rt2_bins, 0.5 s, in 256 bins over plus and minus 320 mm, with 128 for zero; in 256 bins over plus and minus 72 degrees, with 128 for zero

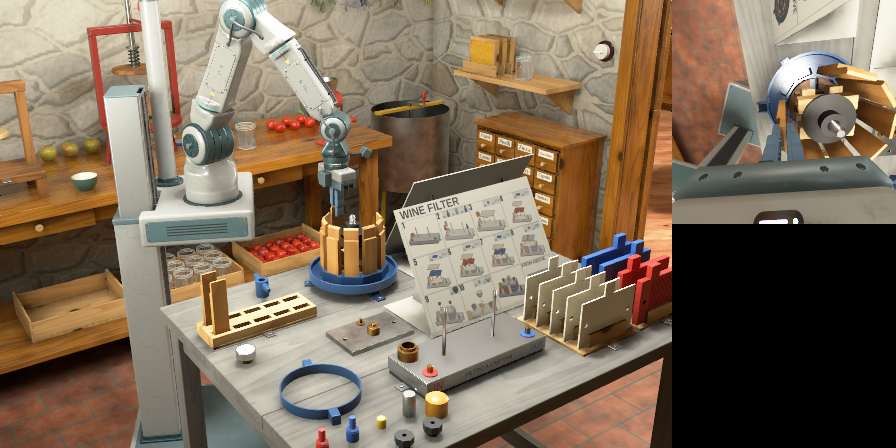R 389 -192 172, 0 1 -100, 44 -90 -1, 7. Base. Camera 200 -2069 882, 9 93 -37, 99 -11 -2

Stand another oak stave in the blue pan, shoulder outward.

0 128 128 124 128 128 128 255 128 128 128
